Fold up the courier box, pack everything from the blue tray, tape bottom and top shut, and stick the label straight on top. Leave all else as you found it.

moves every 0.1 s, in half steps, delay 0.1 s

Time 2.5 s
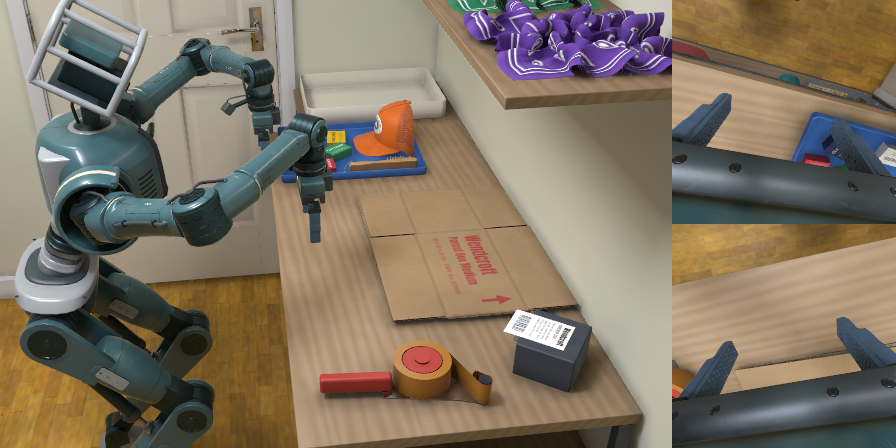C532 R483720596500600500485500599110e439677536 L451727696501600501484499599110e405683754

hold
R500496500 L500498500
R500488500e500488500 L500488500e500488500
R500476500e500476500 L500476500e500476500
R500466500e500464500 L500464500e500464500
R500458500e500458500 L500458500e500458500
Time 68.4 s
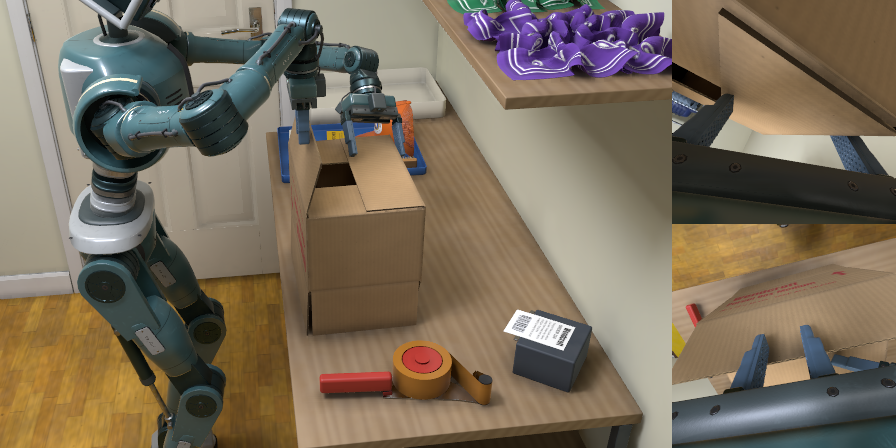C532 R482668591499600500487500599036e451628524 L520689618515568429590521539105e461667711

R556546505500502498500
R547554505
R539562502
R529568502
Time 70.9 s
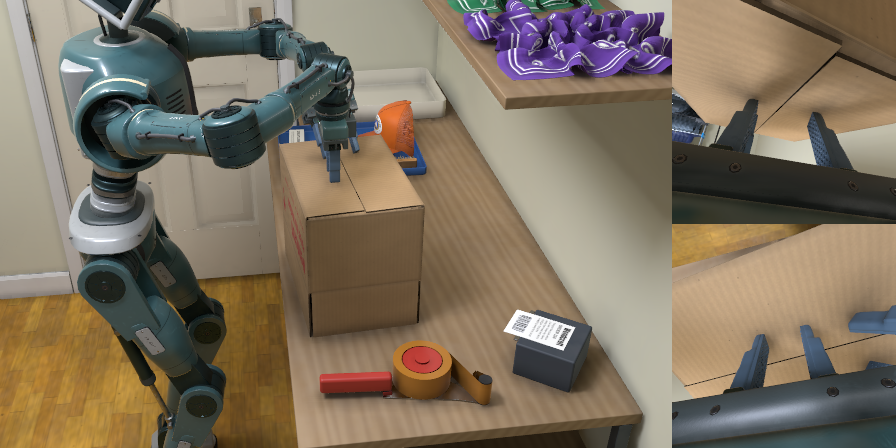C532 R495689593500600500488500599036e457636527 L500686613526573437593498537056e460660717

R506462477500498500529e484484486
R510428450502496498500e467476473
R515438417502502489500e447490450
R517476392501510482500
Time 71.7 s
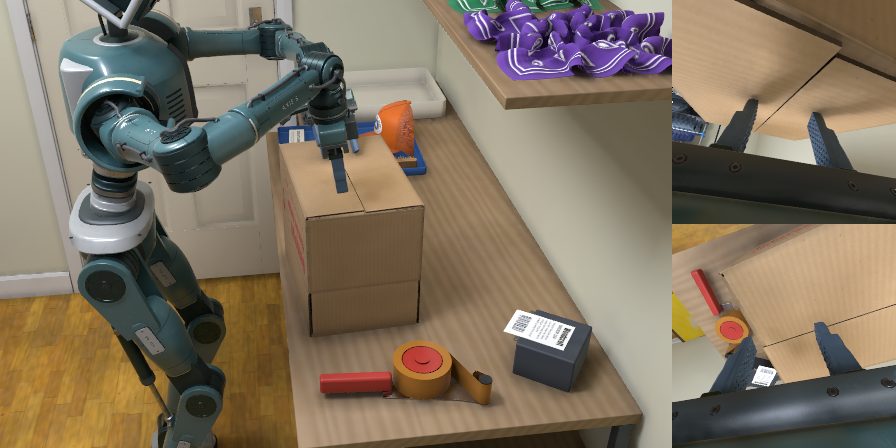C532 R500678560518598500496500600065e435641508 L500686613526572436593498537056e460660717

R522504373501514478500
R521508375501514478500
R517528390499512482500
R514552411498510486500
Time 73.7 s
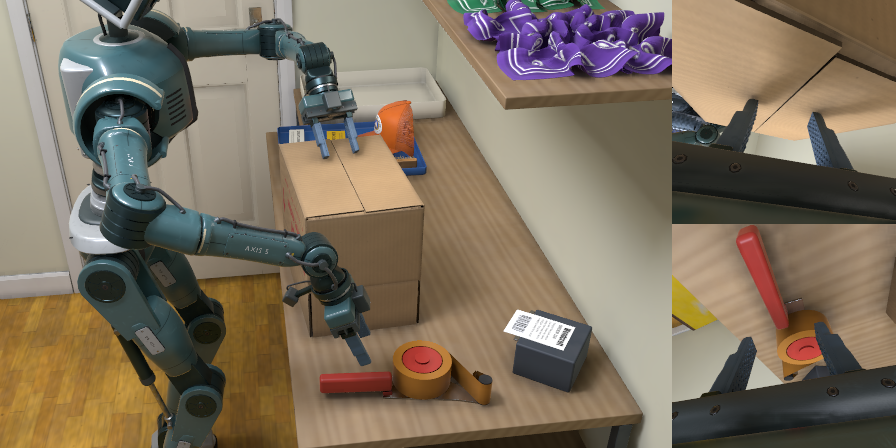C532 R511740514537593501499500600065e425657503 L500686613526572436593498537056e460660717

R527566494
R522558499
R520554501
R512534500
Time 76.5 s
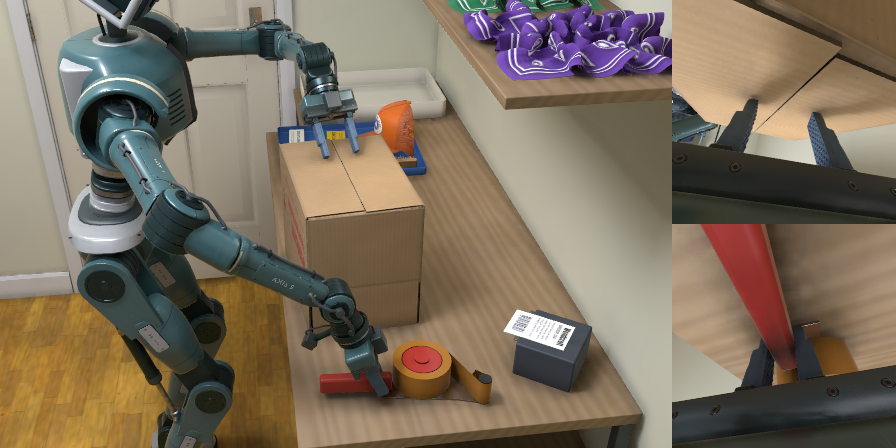C532 R516757513538593501496500600022e434662507 L500686613526572436593498537056e459660717

R495504495502506500500 L516530496505506505500 B491490513
R495502493500506502500 L516530496505506505500 B490490515
R495502493500506502500 L517530494505506505500 B489489516
R495502492500506502500 L517530494505506506500 B489489516
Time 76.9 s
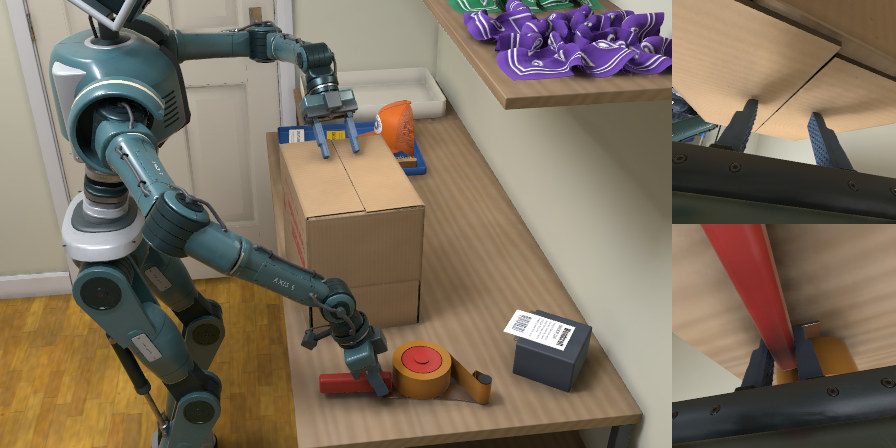C532 R516757513538593501496500600022e435662504 L500686613526572436593498536056e451661713

R495504494502506500500 L516530494505506506500 B490490515
R495504494502504500500 L516530495505506506500 B491491514
R496502496500504502500 L514530495 B492492512
R498502498 L512530497504504506500 B493493510
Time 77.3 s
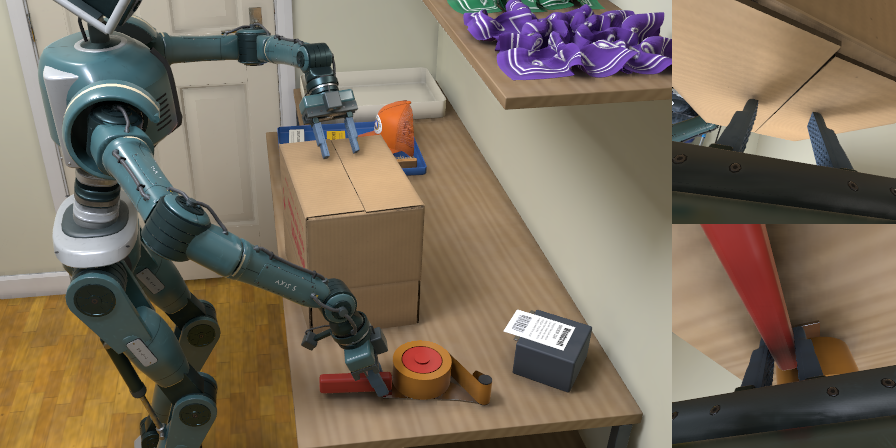C532 R516757513538593501496500600022e436661501 L500686613526573436593498536056e446661709

R500504498502502500500 L510530497 B495495507
hold
hold
hold
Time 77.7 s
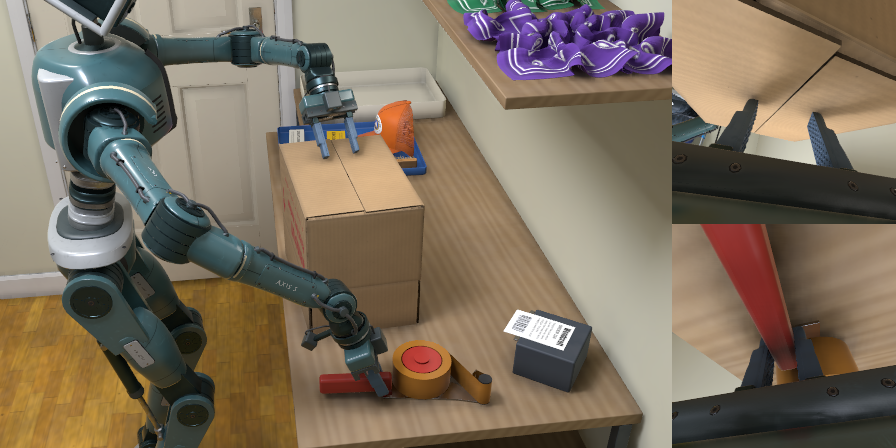C532 R516756513538593502496500600022e436661500 L500686613526573437593498536056e444662708

R502502500500500500500 L506518500502500504500
L508530498
L508534498502500506500
hold
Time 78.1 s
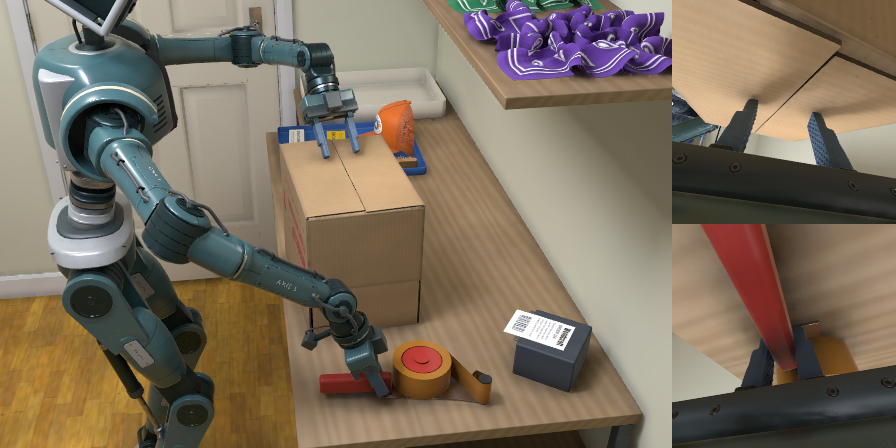C532 R516756513538593501496500600022e436661500 L501686613526573437593498536056e444662708

hold
R504452500498498500500
R504400498494494500500
R510366494482480493500
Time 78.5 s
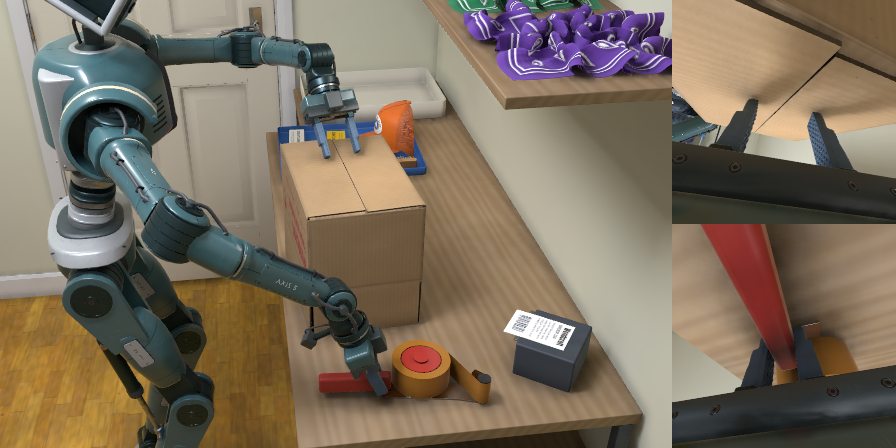C532 R516754513537593501495501600022e435660499 L501686613526573436593498536056e444662708

R507366488468466492500
R511366483459458490500
R513368479457456488500
R515370473455452486500
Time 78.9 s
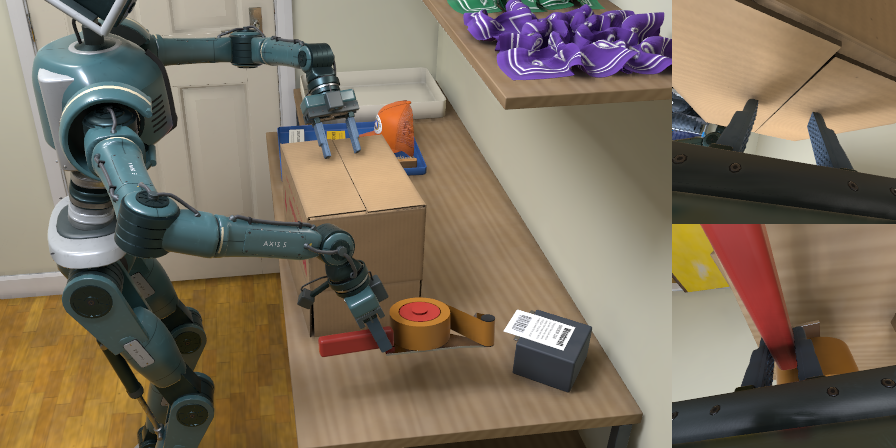C532 R517723511542590489472525593022e424654494 L501686613526573436593498536056e444662708

R519372469451450486500
R522374465449450486500
R524374465449450486500
R522374465451448488500
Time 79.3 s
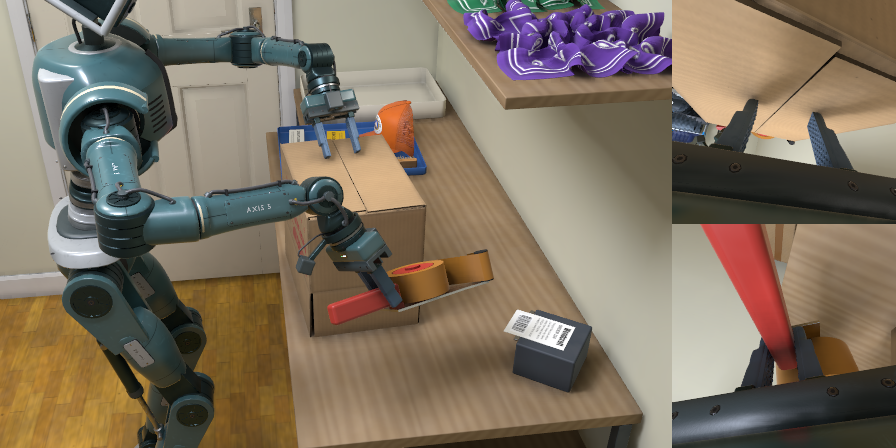C532 R521696504556579476446557562022e418653492 L501686613526573436593498536056e444662708

R522374465451448488500
R522374465449448486500
R523376471449448486500
R519388487449448486500
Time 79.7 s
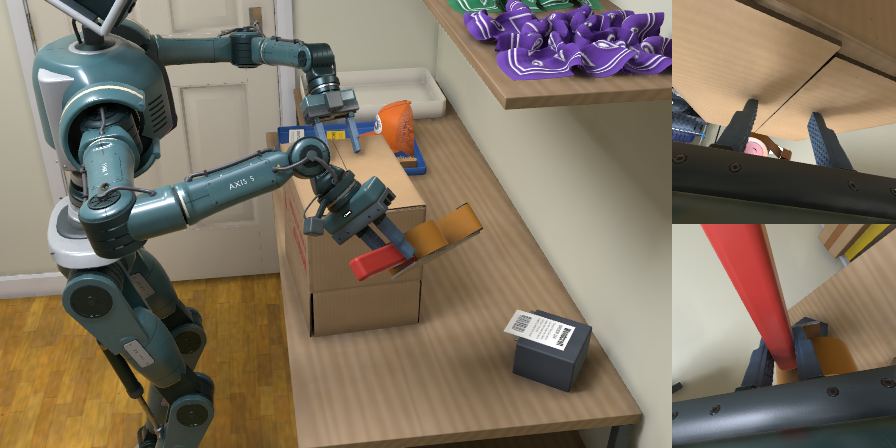C532 R524673498569567474436574521022e415652491 L501686613526573436593498536056e444662708

R514406505451448486500
R509432522451448486500
R504452534449450488500e482512497 Le500510492
R500466546449448488500
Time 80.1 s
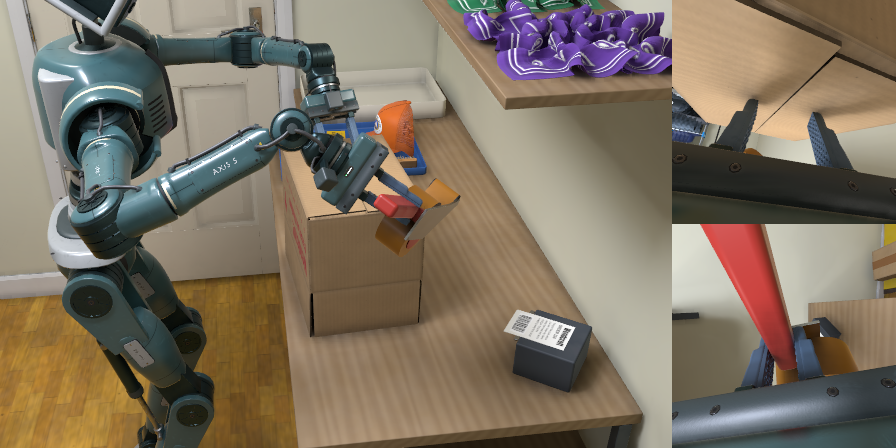C532 R526652498583552482445578470022e413652490 L501686613526573436593498536056e444662708

R499468554451448488500
R497474558451448488500
R495476562449448488500
R491482566449448488500
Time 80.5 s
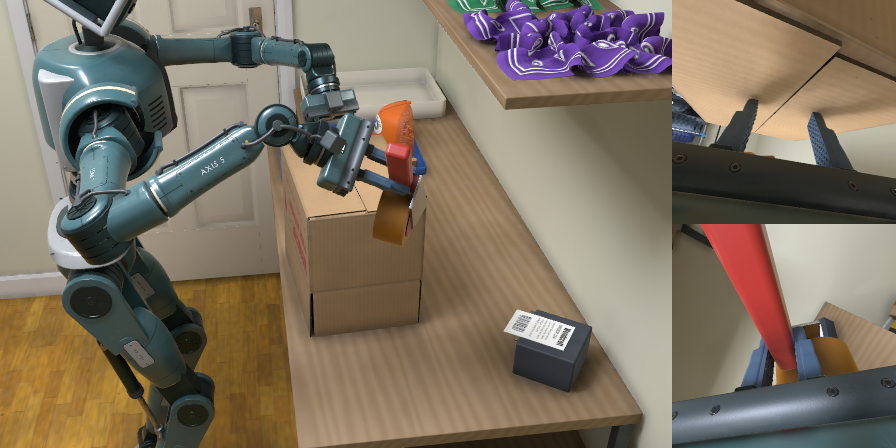C532 R525645509591541497470561427022e410654490 L501686613526573436593498536056e444662708

R489488575449448488500
R488494583449448488500
R488498579453452490500
R492500550470468493500
